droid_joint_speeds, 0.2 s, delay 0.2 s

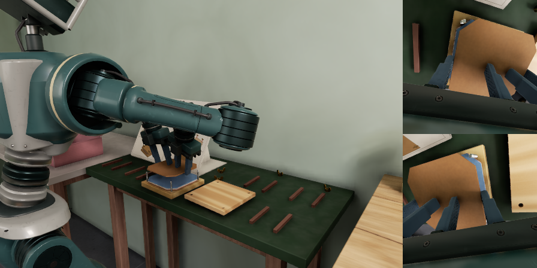R joints 65 62 -80 129 -110 69 71, 374 -171 82, 18 27 -95, -4 -96 -28, 38. L joints 64 10 -79 105 -122 91 88, 380 -69 82, 15 -18 -97, -4 -98 18, 54. Torso joints 407. Base. Camera -293 -814 434, 74 62 -25, 64 -77 -2

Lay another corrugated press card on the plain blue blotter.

[-0.02, -0.01, -0.01, -0.02, -0.02, -0.02, -0.01, 0.66, -0.01, 0.01, -0.01, -0.01, -0.01, -0.02, -0.03, 0.52, 0.000, 0.000, 0.000, 0.00]
